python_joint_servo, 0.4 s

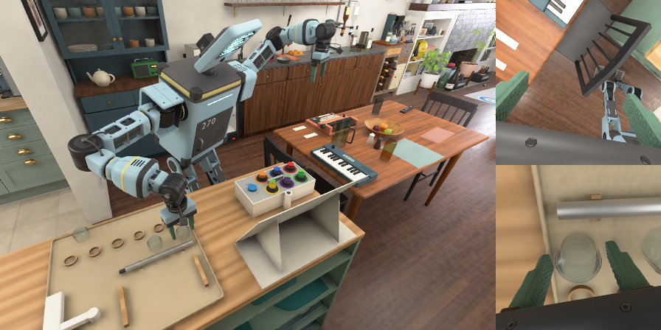R joints 86 88 -80 112 84 -78 39, 368 -486 35, 0 0 -100, -25 -97 0, 62. L joints 3 129 31 87 127 -100 16, 425 440 389, 0 0 -100, 0 -100 0, 110. Torso joints 464. Base. Camera 899 -830 756, -47 66 -58, 81 59 1
right.servo_j([1.499, 1.534, -1.400, 1.953, 1.468, -1.360, 0.678])
right.gripper.move(0.062)
left.servo_j([0.045, 2.250, 0.535, 1.514, 2.220, -1.740, 0.285])
left.gripper.move(0.110)
torso.move(0.464)
base.move(0.000, 0.000, 0.000)

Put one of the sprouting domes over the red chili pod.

right.gripper.move(0.037)
